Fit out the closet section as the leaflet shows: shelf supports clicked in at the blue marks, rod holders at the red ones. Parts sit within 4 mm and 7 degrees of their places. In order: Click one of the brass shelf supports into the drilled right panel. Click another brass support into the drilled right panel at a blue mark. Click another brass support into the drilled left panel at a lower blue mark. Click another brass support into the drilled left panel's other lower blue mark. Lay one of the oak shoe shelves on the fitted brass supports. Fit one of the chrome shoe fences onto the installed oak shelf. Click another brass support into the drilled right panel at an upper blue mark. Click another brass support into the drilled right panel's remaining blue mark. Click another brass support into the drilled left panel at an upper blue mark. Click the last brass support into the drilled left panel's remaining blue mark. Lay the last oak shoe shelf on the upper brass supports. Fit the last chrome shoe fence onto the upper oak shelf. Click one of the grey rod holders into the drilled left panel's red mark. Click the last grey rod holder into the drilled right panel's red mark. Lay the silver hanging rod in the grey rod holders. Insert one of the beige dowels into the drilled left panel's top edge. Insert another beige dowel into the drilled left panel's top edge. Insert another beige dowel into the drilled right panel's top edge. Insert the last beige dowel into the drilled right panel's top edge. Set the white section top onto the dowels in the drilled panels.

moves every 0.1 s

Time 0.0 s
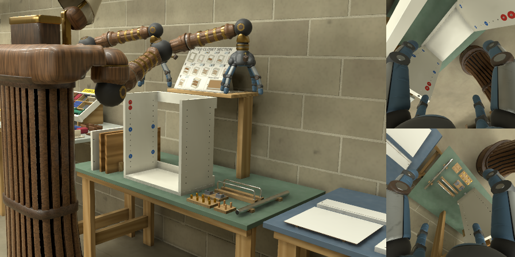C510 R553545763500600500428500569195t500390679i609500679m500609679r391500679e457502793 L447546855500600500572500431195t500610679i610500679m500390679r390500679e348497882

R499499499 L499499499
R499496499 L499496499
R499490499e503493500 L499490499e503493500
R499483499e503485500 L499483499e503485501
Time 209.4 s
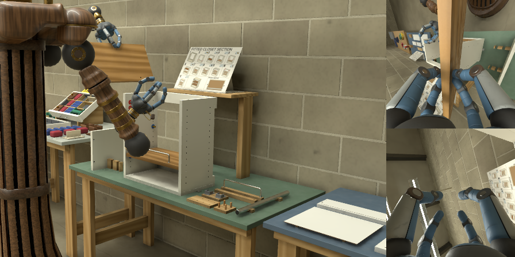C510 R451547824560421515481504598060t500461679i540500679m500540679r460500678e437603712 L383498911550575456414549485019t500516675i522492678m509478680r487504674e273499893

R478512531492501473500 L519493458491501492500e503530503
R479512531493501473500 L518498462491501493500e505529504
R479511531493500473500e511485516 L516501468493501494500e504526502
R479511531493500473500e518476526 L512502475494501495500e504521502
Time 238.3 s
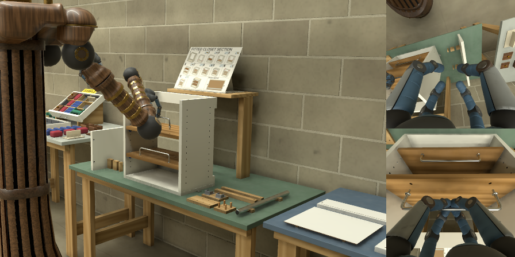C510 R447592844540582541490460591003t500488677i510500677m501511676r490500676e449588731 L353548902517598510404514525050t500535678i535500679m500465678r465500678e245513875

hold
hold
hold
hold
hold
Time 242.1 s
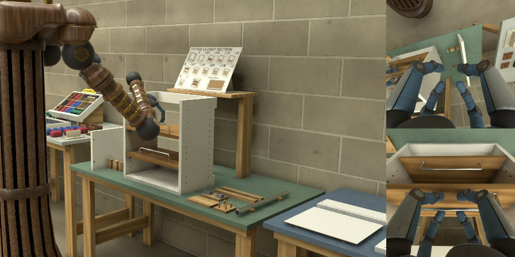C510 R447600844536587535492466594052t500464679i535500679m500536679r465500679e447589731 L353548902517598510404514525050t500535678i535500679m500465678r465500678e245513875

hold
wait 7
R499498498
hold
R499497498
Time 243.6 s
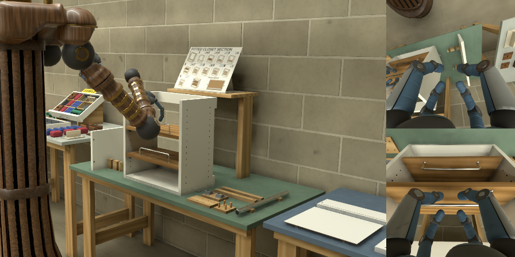C510 R444595842536587535492465594055t500463679i537500679m500537679r463500679e447588733 L354548902517598510404514525050t500535678i535500679m500465678r465500678e245513875

R504482464508500501500e503514469
R511489454510499501500
R515497455510499501500
R516501459509500501500
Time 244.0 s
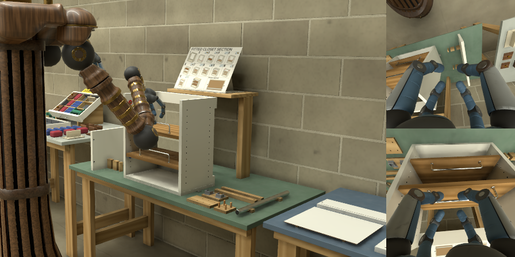C510 R448590826535581547491453588055t500463679i537500679m500537679r463500679e445598714 L354548902517598510404514525050t500535678i535500679m500465678r465500678e245513875

R517506460506501502500
R520511460504502504500
R522515459502504505500e470520463
R525519456499505506500
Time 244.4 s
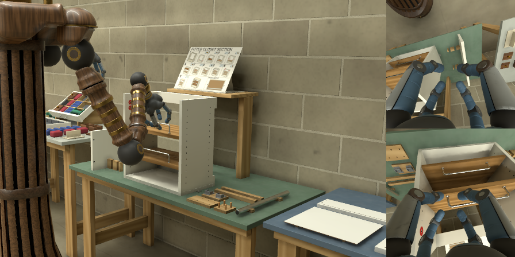C510 R456594808532579553497445584055t500463679i537500679m500537679r463500679e431609694 L353548902517598510404514525050t500535678i535500679m500465678r465500678e245513875

R527523454497506507500
R528526455495508507500
R528529457493508508500
R529530459492508509500
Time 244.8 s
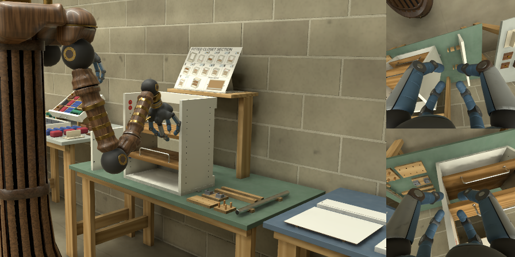C510 R469606788527585546511450586055t500463679i537500679m500537679r463500679e416615686 L353548902517598510404514525050t500535678i535500679m500465678r465500678e245513875

R531532462492509509500e500499490
R534535467492510509500
R536537474491511510500
R537539485491511510500
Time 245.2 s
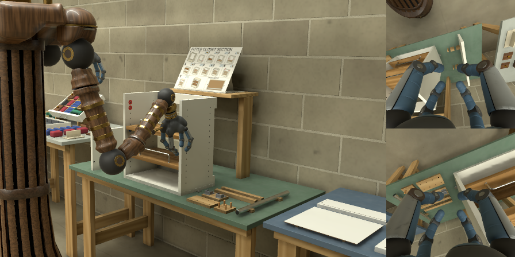C510 R483622774519593532531464588055t500463679i537500679m500537679r463500679e417614682 L353548902517598510404514525050t500535678i535500679m500465678r465500678e245513875

R539540495491511509500
R539540507492511508500
R537538518493512506500
R534536526493511505500
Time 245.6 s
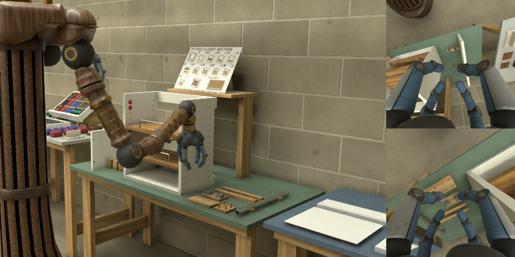C510 R500641776510598516550481584055t500463679i537500679m500537679r463500679e435607685 L354548902517598510404514525050t500535678i535500679m500465678r465500678e245513875

R532534531494510505500e543474528
R530531532495509504500
R528529530496509503500
R525526528497508503500
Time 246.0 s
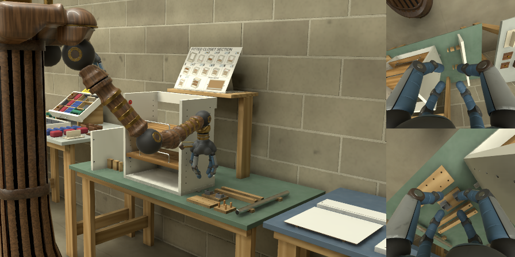C510 R514656789503600505563494577055t500463679i537500679m500537679r463500679e452595700 L354548902517598510404514525050t500535678i535500679m500465678r465500678e245513875

R522524526497507502500
R518523521497505501500
R512520513499503500500
R506515506500502500500
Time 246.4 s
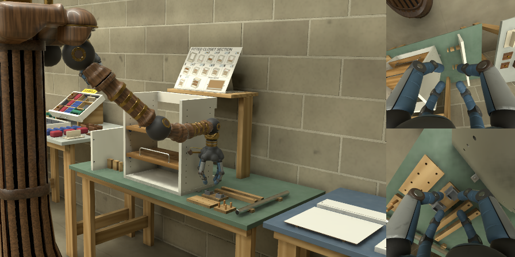C510 R522665798499600499569501572055t500463679i537500679m500537679r463500679e459585716 L354548903517598510404514525050t500535678i535500679m500465678r465500678e245513875

R502508502
R500502500
hold
hold
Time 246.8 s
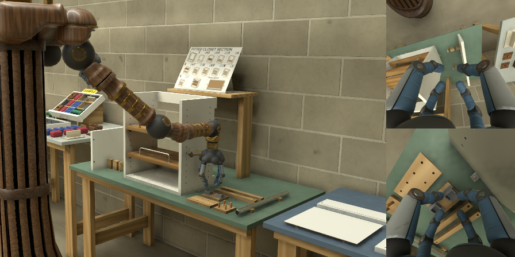C510 R523669799499600499570501571055t500463679i537500679m500537679r463500679e459584718 L353548902517598510404514525050t500535678i535500679m500465678r465500678e245513875

hold
hold
R499510499
R499521499501500499500
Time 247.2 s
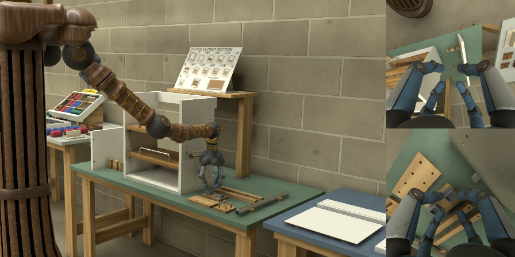C510 R523672799500600500570501571055t500463679i537500679m500537679r463500679e459584718 L353548902517598510404514525050t500535678i535500679m500465678r465500678e245513875

R499524500
R500521500
R500512499
hold
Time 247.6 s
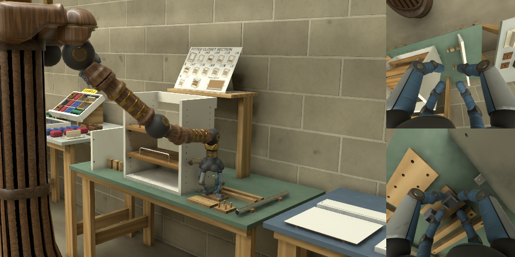C510 R523679799501600500570500571055t500463679i537500679m500537679r465499678e458584721 L353548903517598510404514525050t500535678i535500679m500465678r465500678e245513875

Rr497501501
Rr496501501
Rt500504500i497500500m500496500r500500501
Rt500506500i494500500m500494500r503500501
Rt500506500m500494500
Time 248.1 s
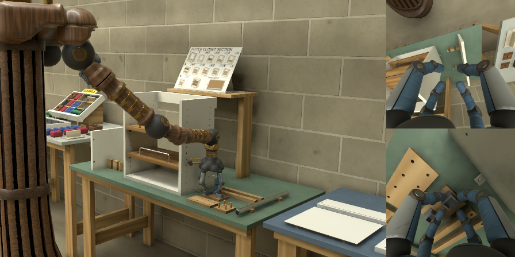C510 R523680799501600500570499571048t500467679i535500679m500535679r467500678e458584721 L353548902517598510404514525050t500535678i535500679m500465678r465500678e245513875

Rt500506500i494500500m500494500r504500501
Rt500506499i494500499m500494499r505500500
Rt500501500i499500500m500494500r505500500
Rt500500499m500494499r506500499
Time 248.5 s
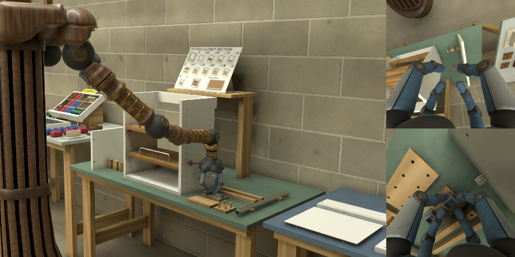C510 R523680799500600500570500571037t500471679i531501680m500527679r472500679e458584721 L353548902517598510404514525050t500535678i535500679m500465678r465500678e245513875

Ri500499499m500495500r505500500
Rm500495500r505500500
Rm500500499r505500500
Rr505500500
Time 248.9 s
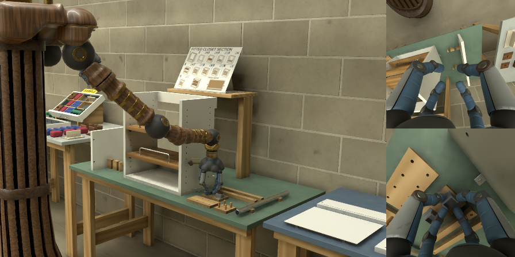C510 R523680799500600500570499571035t500470679i532500679m500524679r478500679e458584721 L354548902517598510404514525050t500535678i535500679m500465678r465500678e245513875

Rr506500500
Rt500509496i486500494m500486494r512500493
Rt500518491i474500486m500474486r524500484
Ri473500486m500472485r524500484
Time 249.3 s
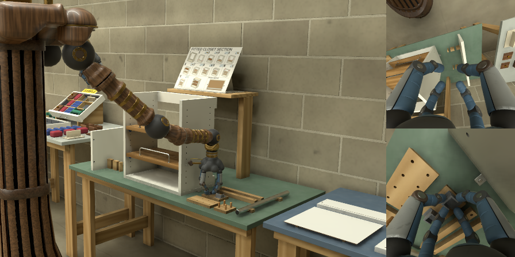C510 R523680799500600500570499571033t500471678i531500679m500524679r481500679e458585721 L353548902517598510404514525050t500535678i535500679m500465678r465500678e245513875

hold
Rt500517491i474500486m501471483
Rt500518491i473500486r525500484
Ri473500485m501470482r525500483
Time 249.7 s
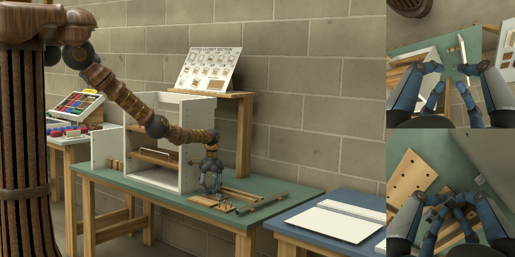C510 R523680799501600500570499571033t500472678i530500678m500524679r481500679e458585721 L353548902517598510404514525050t500535678i535500679m500465678r465500678e245513875

R499498498t500519490i472500484m501469481r526500482
R499492499i471500484r527500482
R499484499i470500484m501467480
R499476498t500520489i468500482m501465478r529500480e506496494
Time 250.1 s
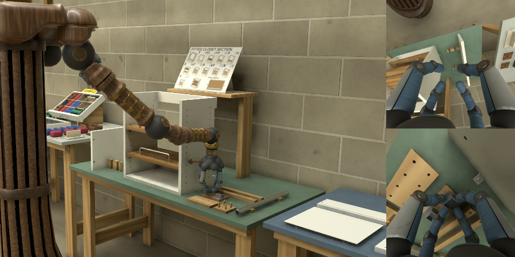C510 R523677799501600500570499571033t500472678i530500678m500524679r481500678e458585719 L354548902517598510404514525050t500535678i535500679m500465678r465500678e245513875

R498473496501499501500t500522488i467500480m501464475r531500478
R492472489505497501500t500523487i466500479m501463474r532500477
R486472482508495501500
R483471477510494501500i466500480m501462474
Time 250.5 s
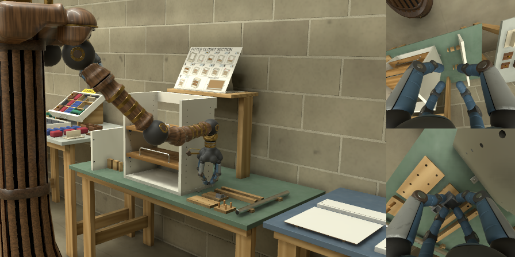C510 R520664795500600507567494574033t500472678i530500678m500524679r481500678e456591707 L354548902517598510404514525050t500535678i535500679m500465678r465500678e245513875

R479469473513493502500t500523488
R475468469514491502500
R470465469516490501500
R463463472518489501500
